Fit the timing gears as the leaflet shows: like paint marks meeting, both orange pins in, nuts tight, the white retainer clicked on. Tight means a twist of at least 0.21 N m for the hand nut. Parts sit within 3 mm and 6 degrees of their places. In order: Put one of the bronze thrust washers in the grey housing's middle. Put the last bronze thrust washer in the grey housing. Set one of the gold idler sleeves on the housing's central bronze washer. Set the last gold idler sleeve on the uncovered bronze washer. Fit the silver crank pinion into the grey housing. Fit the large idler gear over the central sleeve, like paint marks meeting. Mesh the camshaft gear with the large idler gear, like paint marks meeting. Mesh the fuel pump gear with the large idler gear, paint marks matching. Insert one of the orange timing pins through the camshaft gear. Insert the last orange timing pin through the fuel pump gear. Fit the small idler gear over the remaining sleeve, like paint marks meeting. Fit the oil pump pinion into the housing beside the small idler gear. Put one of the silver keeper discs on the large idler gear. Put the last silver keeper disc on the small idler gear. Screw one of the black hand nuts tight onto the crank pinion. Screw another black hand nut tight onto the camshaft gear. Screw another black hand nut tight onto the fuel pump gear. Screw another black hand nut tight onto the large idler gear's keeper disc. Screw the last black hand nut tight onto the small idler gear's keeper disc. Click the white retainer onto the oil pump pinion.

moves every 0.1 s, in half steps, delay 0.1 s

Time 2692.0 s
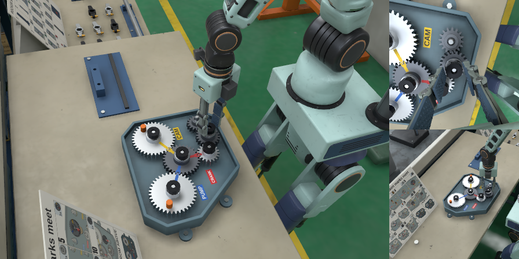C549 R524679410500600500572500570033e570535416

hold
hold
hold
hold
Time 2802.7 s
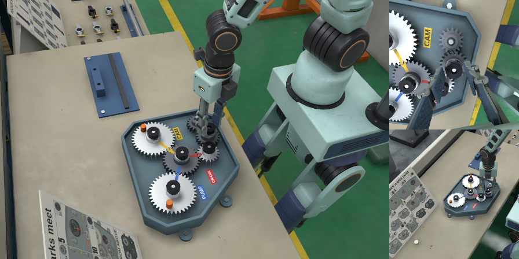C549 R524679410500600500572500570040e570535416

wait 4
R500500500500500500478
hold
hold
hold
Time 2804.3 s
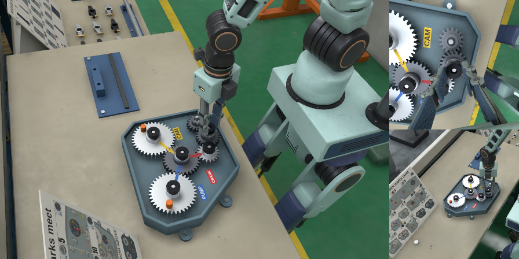C549 R524679410500600500572500570031e570535416

R500500500500500500509
hold
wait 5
R500500500500500500478
hold
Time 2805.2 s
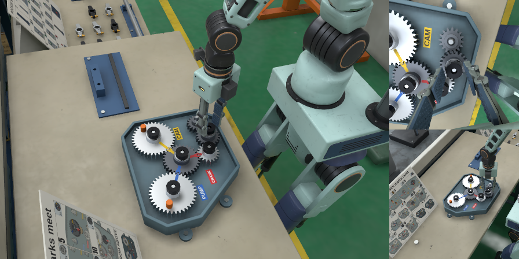C549 R524679410500600500572500570040e570535416

hold
hold
hold
hold
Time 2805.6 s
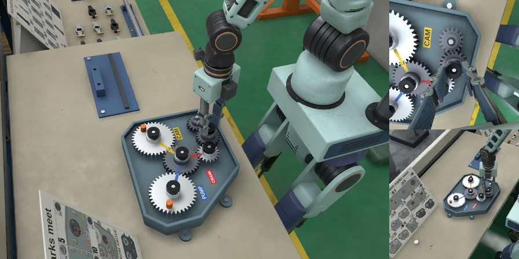C549 R524679410500600500572500570032e570535416

hold
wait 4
R500500500500500500514
R500500500500500500509
hold
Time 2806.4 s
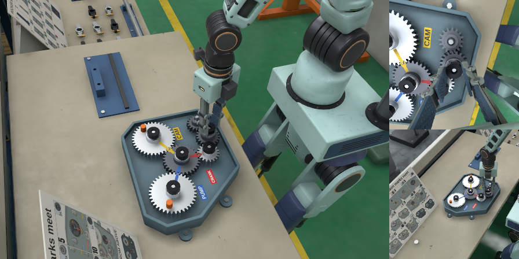C549 R524679410500600500572500570032e570535416

hold
hold
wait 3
R500500500500500500478
hold
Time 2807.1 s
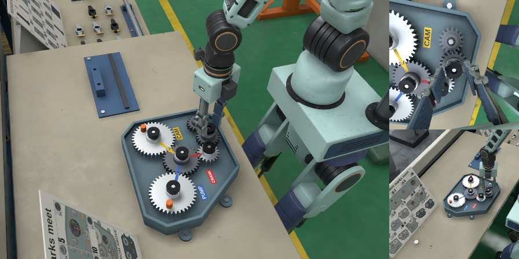C549 R524679410500600500572500570040e570535416

hold
hold
hold
hold
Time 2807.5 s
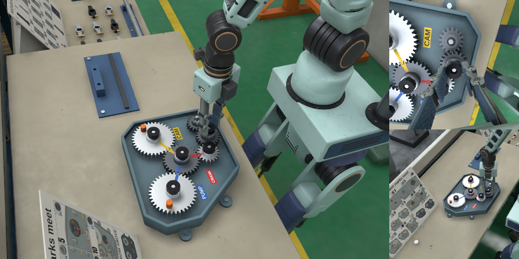C549 R524679410500600500572500570032e570535416

hold
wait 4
R500500500500500500515
R500500500500500500509
hold
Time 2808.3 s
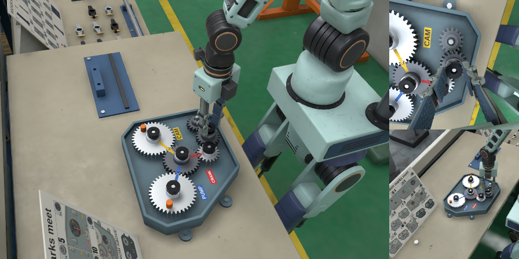C549 R524679410500600500572500570038e570535416

hold
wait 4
R500500500500500500478
hold
hold
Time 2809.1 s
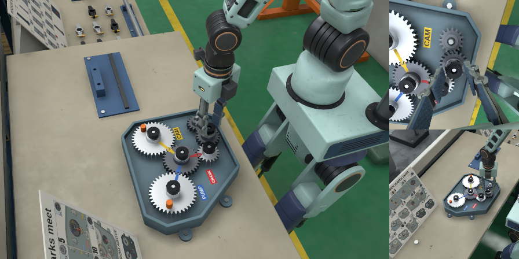C549 R524679410500600500572500570037e570535416

hold
hold
hold
hold
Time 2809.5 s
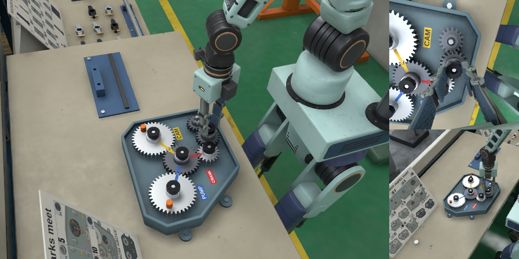C549 R524679410500600500572500570031e570535416

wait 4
R500500500500500500515
R500500500500500500509
hold
hold
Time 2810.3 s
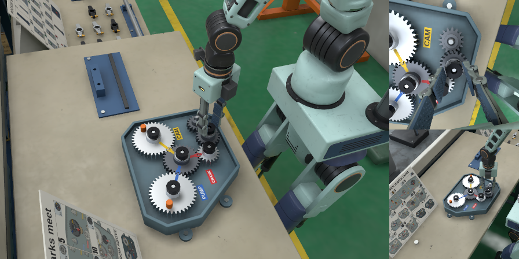C549 R524679410500600500572500570041e570535416

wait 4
R500500500500500500478
hold
hold
hold
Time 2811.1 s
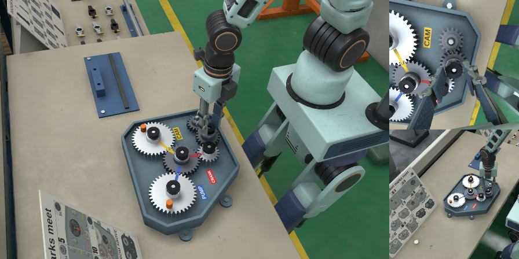C549 R524679410500600500572500570033e570535416

hold
hold
hold
hold
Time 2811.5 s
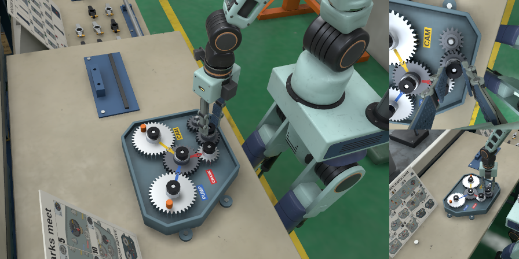C549 R524679410500600500572500570031e570535416

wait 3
R500500500500500500514
R500500500500500500509
hold
hold
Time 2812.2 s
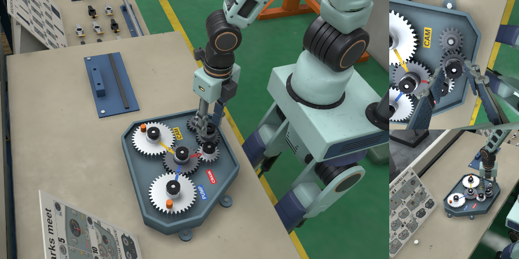C549 R524679410500600500572500570042e570535416

hold
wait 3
R500500500500500500478
hold
hold
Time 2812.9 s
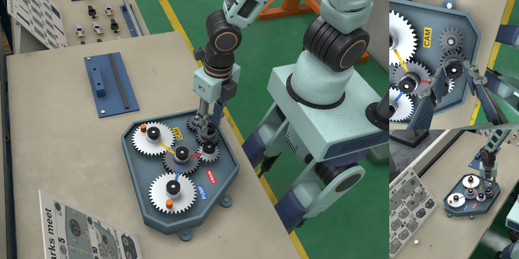C549 R524679410500600500572500570034e570535416

hold
hold
hold
hold
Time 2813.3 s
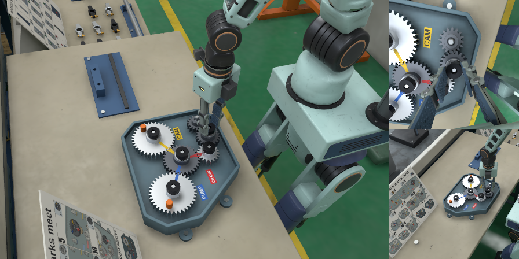C549 R524679410500600500572500570031e570535416

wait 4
R500500500500500500514
R500500500500500500509
hold
hold
hold
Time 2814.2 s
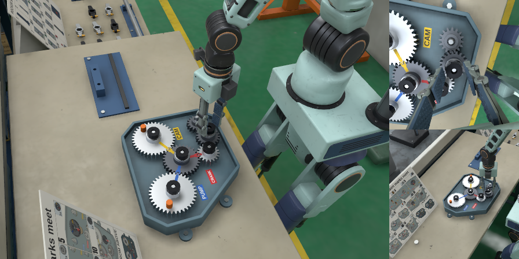C549 R524679410500600500572500570041e570535416

hold
hold
hold
R500500500500500500478
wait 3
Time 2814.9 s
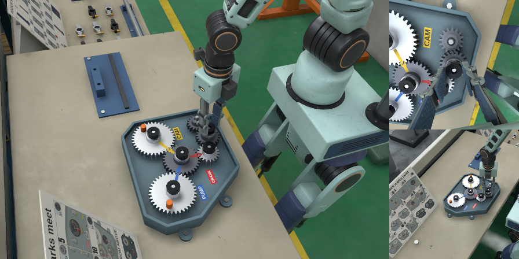C549 R524679410500600500572500570032e570535416

hold
hold
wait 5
R500500500500500500514
R500500500500500500509
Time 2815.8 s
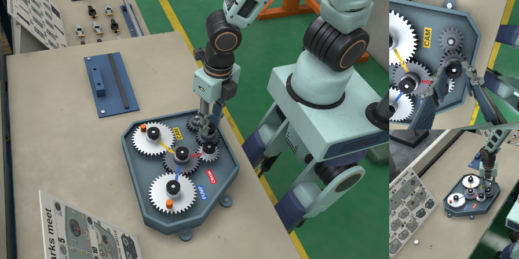C549 R524679410500600500572500570031e570535416

hold
hold
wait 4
R500500500500500500478
hold
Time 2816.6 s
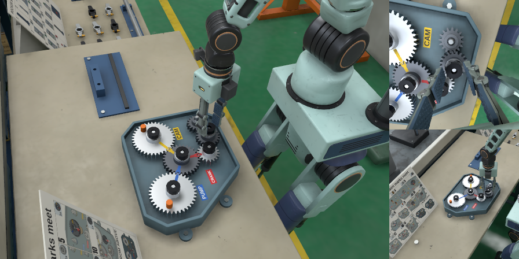C549 R524679410500600500572500570041e570535416

hold
hold
hold
hold
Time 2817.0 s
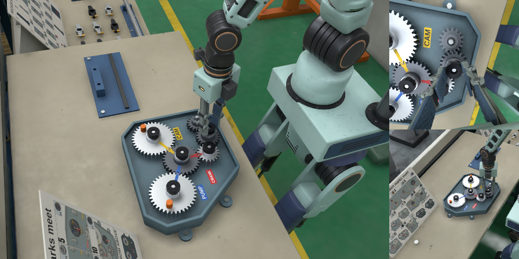C549 R524679410500600500572500570032e570535416

hold
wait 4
R500500500500500500514
R500500500500500500509
hold
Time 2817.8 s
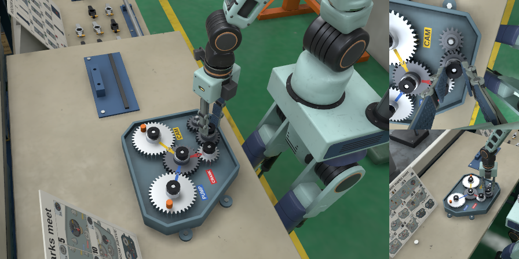C549 R524679410500600500572500570034e570535416

hold
hold
hold
hold
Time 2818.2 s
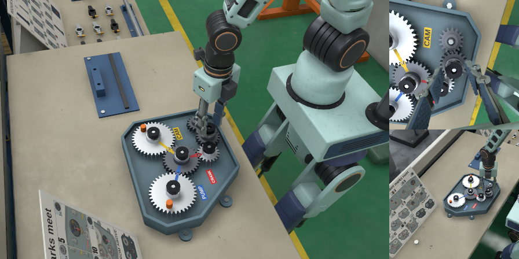C549 R524679410500600500572500570045e570535416

hold
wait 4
R500500500500500500478
hold
hold
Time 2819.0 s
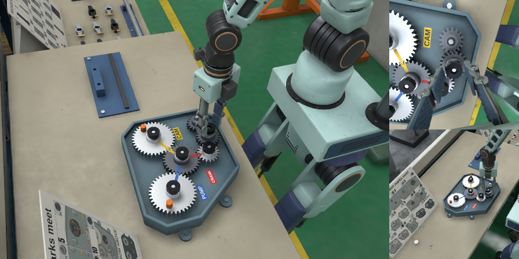C549 R524679410500600500572500570039e570535416

hold
hold
hold
hold
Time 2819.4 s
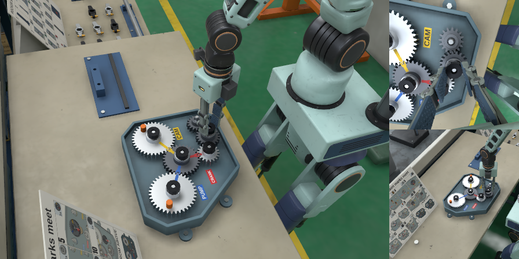C549 R524679410500600500572500570031e570535416

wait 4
R500500500500500500515
R500500500500500500509
hold
hold
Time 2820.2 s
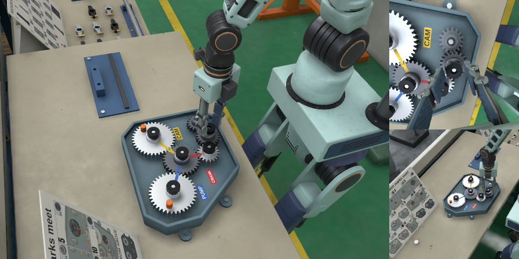C549 R524679410500600500572500570040e570535416

hold
hold
hold
hold
R500500500500500500478
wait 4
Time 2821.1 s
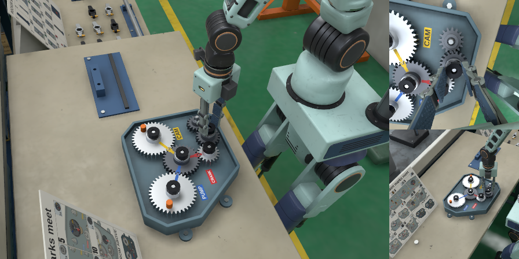C549 R524679410500600500572500570032e570535416

hold
hold
hold
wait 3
R500500500500500500515
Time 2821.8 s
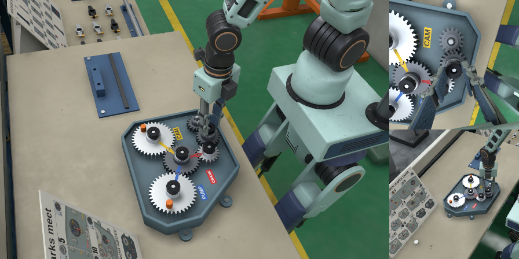C549 R524679410500600500572500570031e570535416

R500500500500500500509
hold
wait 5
R500500500500500500478
hold
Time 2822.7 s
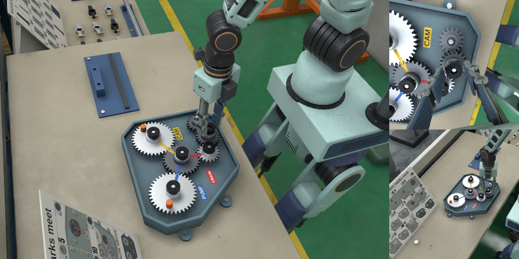C549 R524679410500600500572500570041e570535416

hold
hold
hold
hold
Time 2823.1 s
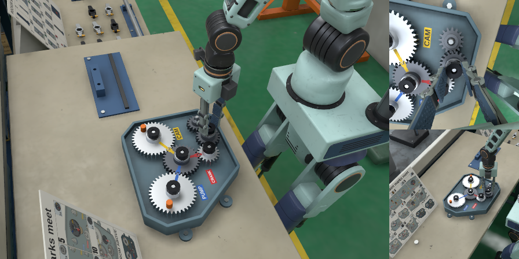C549 R524679410500600500572500570032e570535416

hold
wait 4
R500500500500500500515
R500500500500500500509
hold
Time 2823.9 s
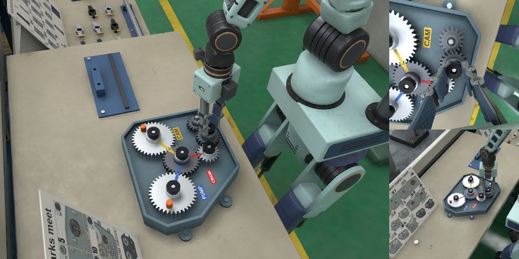C549 R524679410500600500572500570032e570535416

hold
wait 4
R500500500500500500478
hold
hold
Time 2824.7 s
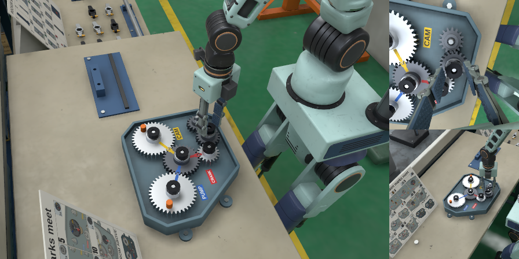C549 R524679410500600500572500570039e570535416

hold
hold
hold
hold
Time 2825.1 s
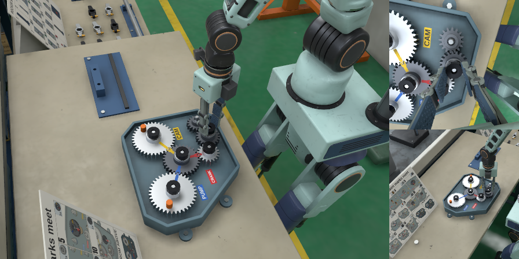C549 R524679410500600500572500570031e570535416

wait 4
R500500500500500500515
R500500500500500500509
hold
hold
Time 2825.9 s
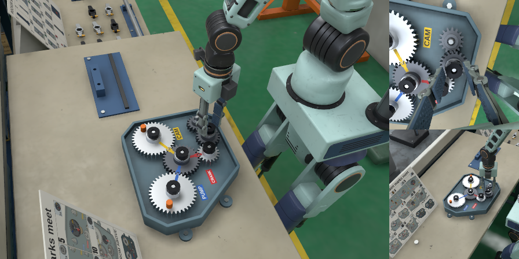C549 R524679410500600500572500570041e570535416

hold
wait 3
R500500500500500500478
hold
hold
